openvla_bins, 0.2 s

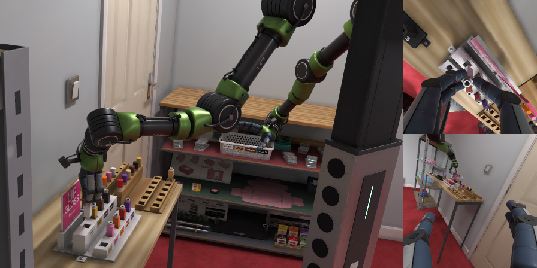R 210 11 1948, -77 11 -63, -52 -68 52, 126, tips 0 -75 146, 12 74 147, -12 74 147. L -304 169 1205, -14 93 33, -56 -35 76, 11, tips 0 14 145, 12 -14 146, -12 -13 146. Base. Camera 705, 10 -95 -31

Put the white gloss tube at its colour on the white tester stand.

128 128 128 128 128 128 255 128 128 128 128 128 128 128 128 128 127 137 130 128 128 128 0 128 128 128 128 128 128 128 128 128 128 128 128
